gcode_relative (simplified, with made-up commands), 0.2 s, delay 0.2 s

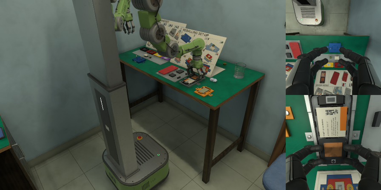R 516 -145 816, 2 0 -100, 0 100 0, 46, tips 18 -32 129, 18 31 128, -18 31 129, -18 -32 129. L 348 430 1087, 1 -1 -100, 1 100 -1, 29, tips 18 23 146, 18 -23 146, -18 -22 146, -18 23 146. Base. Camera -579 -1046 1585, 47 69 -54, 79 -60 -8

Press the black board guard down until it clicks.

T1 G91 G1 X0.0 Y0.0 Z0.0 A0.0 B0.0 C0.0 S46.6
T1 M100 (thumb) 0.0 1.2 1.1
T1 M100 (index) 0.0 0.1 1.2
T1 M100 (middle) 0.0 0.1 1.2
T1 M100 (ring) 0.0 0.1 1.7
T2 G91 G1 X0.0 Y0.0 Z0.0 A0.0 B0.0 C0.0 S29.5
